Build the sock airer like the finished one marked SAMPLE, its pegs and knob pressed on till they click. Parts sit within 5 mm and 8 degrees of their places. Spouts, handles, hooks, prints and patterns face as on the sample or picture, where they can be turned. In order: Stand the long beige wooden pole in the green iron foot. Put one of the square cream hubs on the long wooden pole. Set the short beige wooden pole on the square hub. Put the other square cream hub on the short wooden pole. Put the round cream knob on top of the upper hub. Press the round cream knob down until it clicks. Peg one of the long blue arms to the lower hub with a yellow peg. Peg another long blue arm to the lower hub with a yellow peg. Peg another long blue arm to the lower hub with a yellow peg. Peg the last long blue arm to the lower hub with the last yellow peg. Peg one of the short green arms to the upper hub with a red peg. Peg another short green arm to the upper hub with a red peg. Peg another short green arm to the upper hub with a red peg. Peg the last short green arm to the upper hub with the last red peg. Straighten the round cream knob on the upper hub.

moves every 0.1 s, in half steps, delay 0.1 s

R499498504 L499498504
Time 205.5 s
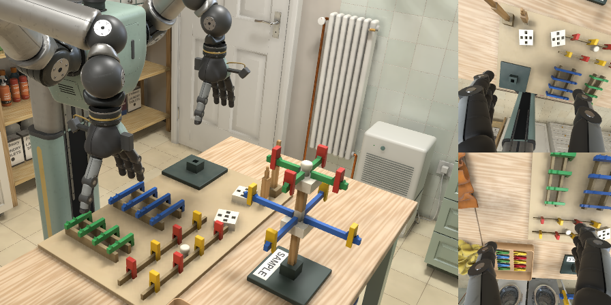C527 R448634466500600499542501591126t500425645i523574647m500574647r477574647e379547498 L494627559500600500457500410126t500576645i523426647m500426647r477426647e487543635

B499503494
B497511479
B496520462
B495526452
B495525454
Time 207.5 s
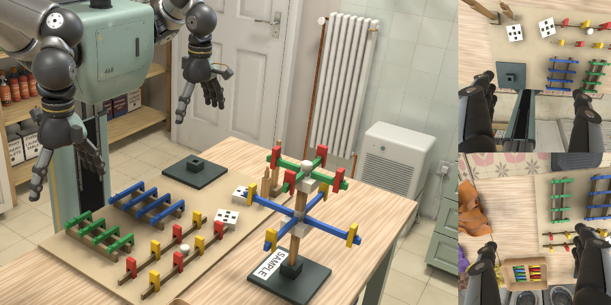C527 R424633472500600500557500582126t500425645i523574647m500574647r477574647e362546514 L485625555500600500443500418126t500576645i523426647m500426647r477426647e490542632

R499450504e506458499 L499450504e496458495
R498446503e506454502 L499446504e495456497
R499450502e507456500 L498452503e495458497
R501456503e507460497 L499458504e496460495
R499460504e507460497 L501458503e499462494
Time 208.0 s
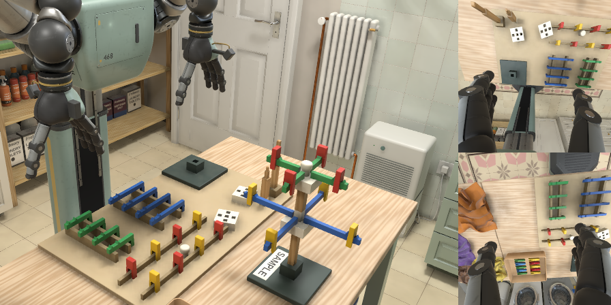C527 R424620472500600499557500582126t500425645i523574647m500574647r477574647e362535514 L485612555500600500443500418126t500576645i523426647m500426647r477426647e490531632

R499462504e505462496 L501460503e499464494
R499462504e505462496 L499462504e499464494
R498468503e505466493 L499470504e503466495
R498482503e505478493 L498484503e505480493
hold
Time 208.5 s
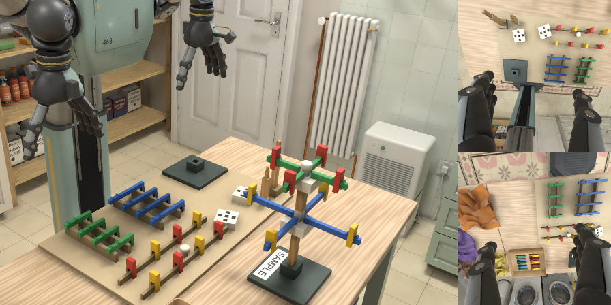C527 R424611472500600499557500582126t500425645i523574647m500574647r477574647e362523513 L486603555500600500443500418126t500576645i523426647m500426647r477426647e491519631

hold
L501496503
hold
hold
R499496504 Li500497499r500497499
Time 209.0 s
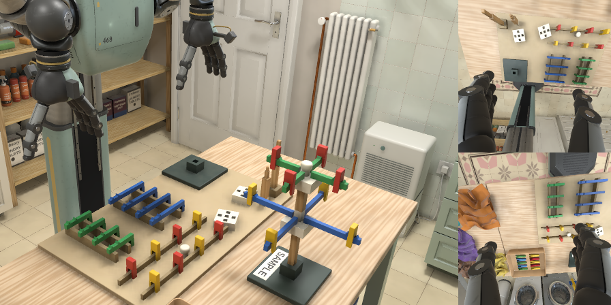C527 R424611472500600500557500582126t500425645i523574647m500574647r477574647e362523514 L486603555500600500443500418126t500576645i523426647m500426647r477426647e491519631

Li500488494r500488494
Li500482490r500482490
Li500481489r500481489
Li500486491r500486491
Li500490492r500490492
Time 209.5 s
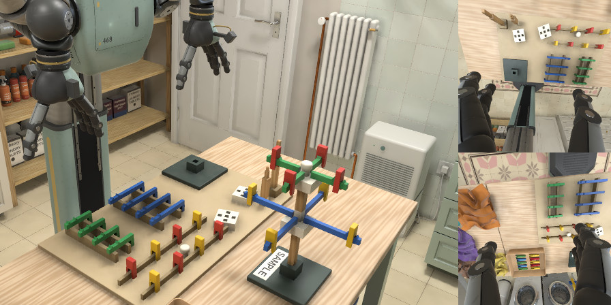C527 R424611472500600500557500582126t500425645i523574647m500574647r477574647e362523514 L486603555500600500443500418126t500576645i523406636m500426647r477406636e491519631

Li500492493r500492493
Li500494495r500494495
Li500498498r500497498
Ri500504499r500504499 Li500499500
Ri500512494r500512494 Li500499500
Ri500518490r500518490
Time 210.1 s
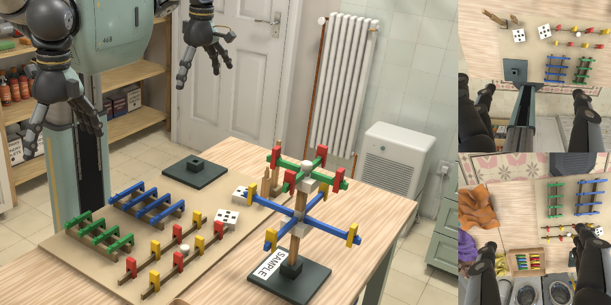C527 R424611472500600500557500582126t500425645i523576646m500574647r477576646e362523514 L486603555500600500443500418126t500576645i523397629m500426647r477398629e491519631

Ri500517490r500517490
Ri500514491r500514491 Lr500499500
Ri500511492r500511492
Ri500509493r500509493
hold
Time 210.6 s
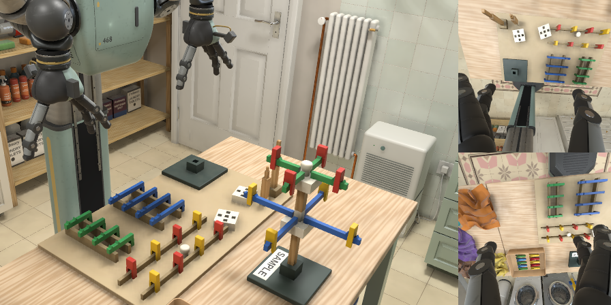C527 R424611472500600500557500582126t500424645i523597634m500574647r477597634e362523514 L486603555500600500443500418126t500576645i523397629m500426647r477397629e491519631

Lr500499499
hold
R496498502
R490496500
R486496500499502497500
R481498499
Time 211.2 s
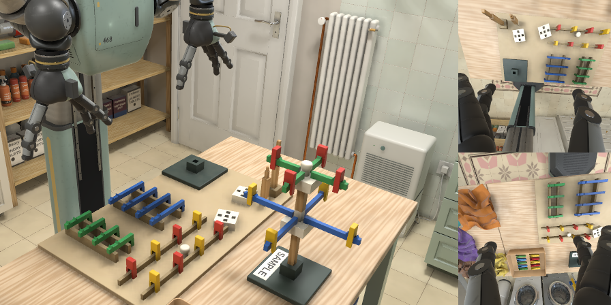C527 R423611471500600500557500582126t500424645i523602629m500574647r477602629e360524514 L486603555500600500443500418126t500576645i523397629m500426647r477399630e491519631

R476498500499502497500
R471500500501504498500e482502505
R470500499501504498500
R467502499499502497500
R463504501501502496500
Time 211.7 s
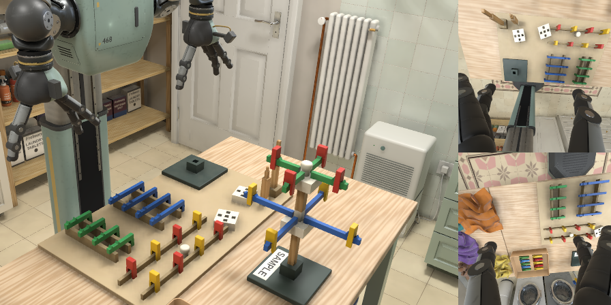C527 R416611470503600500559498581126t500424645i523602629m500574647r477602629e352525515 L486603555500600500443500418126t500576645i523397629m500426647r477399630e490519632

R460506502503504495500e466512504
R459510503503502495500e465514505
R461514507502502494500e461520505
R463518511505502493500e460526502
R465522512506500492500e460528502
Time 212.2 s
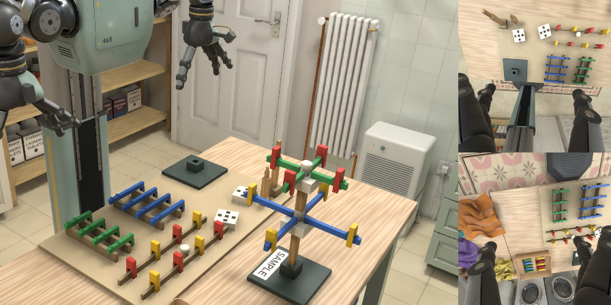C527 R406614470508600502561494579126t500424645i523602629m500574647r477602629e343529516 L485603555500600500443500418126t500576645i523397629m500426647r477399630e491519631

R467528516506498492500e460532502
R474530521506498492500e464536500
R480534525507496493500e465540498
R485538529508494491500e466546496
R492540533508494488500e467552495
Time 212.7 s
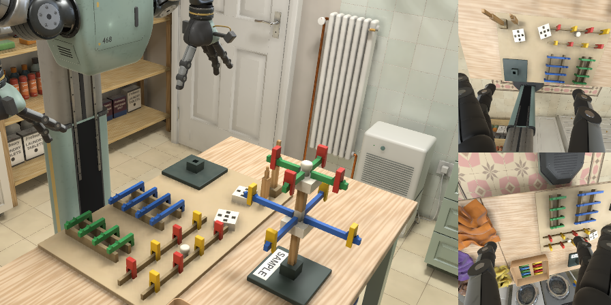C527 R399622474516598508558484580126t500424645i523602629m500574647r477602629e331539517 L485603555500600500443500418126t500576645i523397629m500426647r477399630e491519632

R501540537508492488500e470554494
R510542543508488488500e478558490
R517542546508484488500e485560487
R528540548509482487500e491560484
R534538553509480487500e498564482
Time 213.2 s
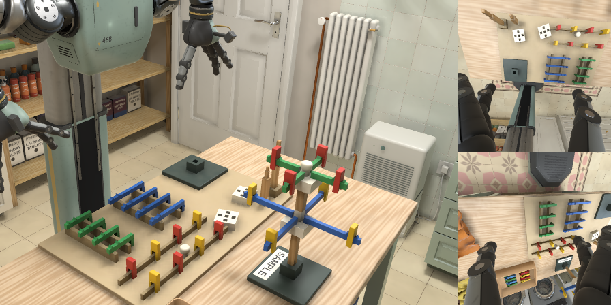C527 R401635485526595519546471584126t500424645i523602629m500574647r477602629e323556515 L485603555500600500443500418126t500576645i523397629m500426647r477399630e491519631

R540534554508478488500e502560479
R544530556505476489500e510556478
R547526559503474488500e515552479
R552520559503472488500e522552474
R553516560502472489500e531544473
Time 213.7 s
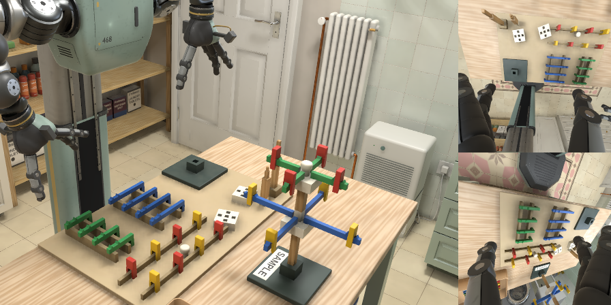C527 R411644498531590530525462589126t500424645i523602629m500574647r477602629e324568511 L486603555500600500443500418126t500576645i523397629m500426647r477399630e491519632

R550512561500470490500e534534472
R548508562498468489500e537530474
R547502559495466489500
R543500558494466491500
R538498555493466493500e547510474 Le499502497
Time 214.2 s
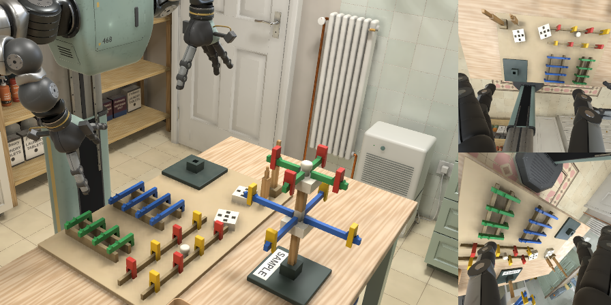C527 R427647516528588539491462592126t500424645i523602629m500574647r477602629e335579503 L486603555500600500443500418126t500576645i523397629m500426647r477399630e490519631

R534496550492466494500e549500475
R532492549489464495500e555492477
R526492544486466495500e549488478
R517492536486468495500e543486486
R512492532487468498500e546476486
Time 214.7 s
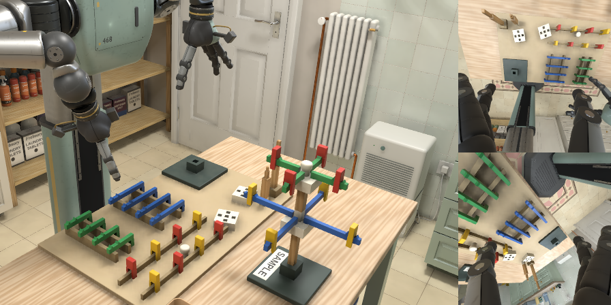C527 R434647527521590538464471588126t500424645i523602629m500574647r477602629e346578498 L486603555500600500443500418126t500576645i523397629m500426647r477399630e491519631

R508492524486472500500e541470487
R505492518484474499500e537468492
R500492514483474500500e536466493
R496492509484476501500e534466496
R495492504484478501500e526464498
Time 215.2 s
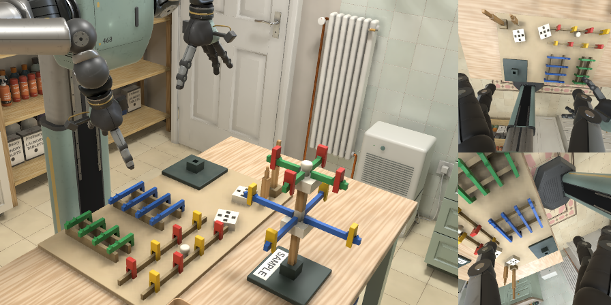C527 R436645532512595529439484577126t500424645i523602629m500574647r477602629e358568495 L486603555500600500443500418126t500576645i523397629m500426647r477399630e490519631

R493490500483478503500e527460499
R491490499483482503500e523462501
R491490496483484503500e524462504
R489492495483486503500e517462504
R488490492486486503500e514466507
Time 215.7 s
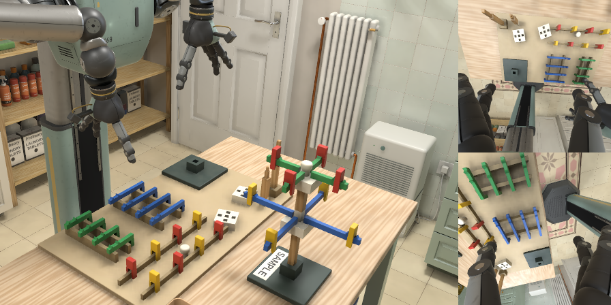C527 R434643531506598517427493568126t500424645i523602629m500574647r477602629e362560495 L486603555500600500443500418126t500576645i523397629m500426647r477399630e490519631

R487490491488488504500e512468508
R488490489488490504500e512470508
R490492490489492502500e509472508
R490492493491492503500e508478506
R492492494491494503500e509482504
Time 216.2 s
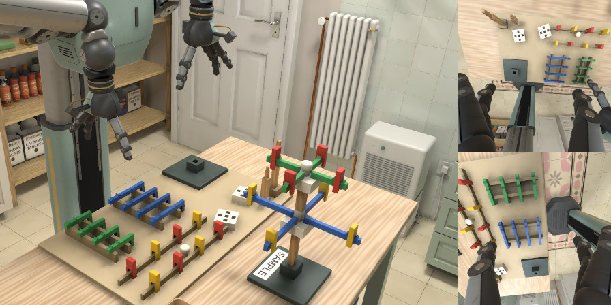C527 R431641527502600505420499559126t500424645i523602629m500574647r477602629e365550498 L486603555500600500443500418126t500576645i523397629m500426647r477399630e490519631

R493492495493496503500e507484505
R495494497494496501500e504488505
R497496498
hold
hold
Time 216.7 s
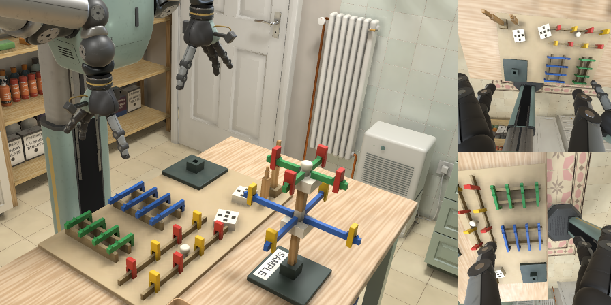C527 R430640526500600500417500556126t500424645i523602629m500574647r477602629e365548499 L486603555500600500443500418126t500576645i523397629m500426647r477399630e490519631

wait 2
R499498504
R498496506
R498496506
hold
R499498504
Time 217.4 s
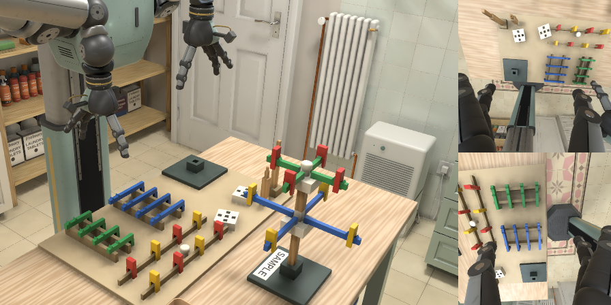C527 R429640526500600500417500556126t500424645i523602629m500574647r477602629e365547499 L486603555500600500443500418126t500576645i523397629m500426647r477399630e490519631

hold
R499500502t500501500m500499500 L502500504t500499500m500501500r500499499
R491514492t500505500m500495500 L514510507t500495500m500505500
R483532476t500508500m500492500 L534524511501500498500t500492500m500508500
R473556458500502500500t500510500m500490500 L559540516504500498500t500490500m500510500
R463576441t500510500m500490500 L581554519504500498500t500490500m500510500
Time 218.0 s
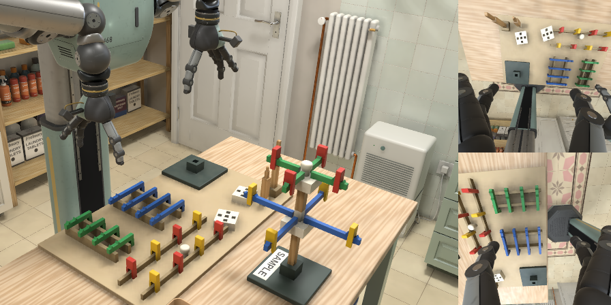C527 R427645522500600500417500556119t500431645i523602629m500567647r477602629e363551498 L491607556501600501443501418119t500569645i523397629m500433647r477399631e492521632

R459588433500502500500t500509500m500490500 L594564523504500498500t500491500m500511500
R457588432t500507499m500489499e450582499 L597566525503500495500t500493500m500511500
R456590434497504501500t500506499m500489499e450584502 L597568528503500495500t500494500m500511500
R456584436t500506500m500489500e459564506 L597566528505500496500t500494499m500511499
R466564450498502499500t500507500m500489500e473538508 L597566525505500496500t500493499m500511500e528554483
